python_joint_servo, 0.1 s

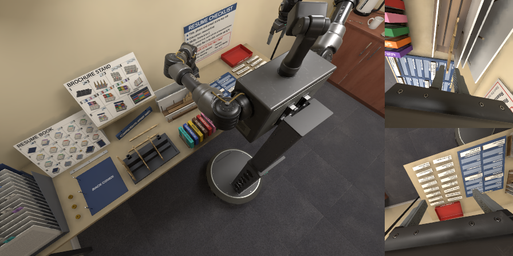R joints -31 125 24 116 -66 21 137, 424 -470 430, 0 0 -100, 0 100 0, 110. L joints 86 6 -110 65 -61 10 59, 599 57 212, -1 -17 -98, 100 -4 0, 22. Torso joints 922. Base. Camera -186 563 1184, 42 -25 -87, -55 -83 -3
right.servo_j([-0.545, 2.185, 0.424, 2.017, -1.151, 0.373, 2.392])
right.gripper.move(0.110)
left.servo_j([1.501, 0.105, -1.915, 1.129, -1.072, 0.176, 1.031])
left.gripper.move(0.022)
torso.move(0.922)
base.move(0.000, 0.000, 0.000)

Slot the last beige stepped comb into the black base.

right.servo_j([-0.546, 2.185, 0.424, 2.016, -1.151, 0.373, 2.391])
left.servo_j([1.492, 0.101, -1.921, 1.118, -1.066, 0.177, 1.018])
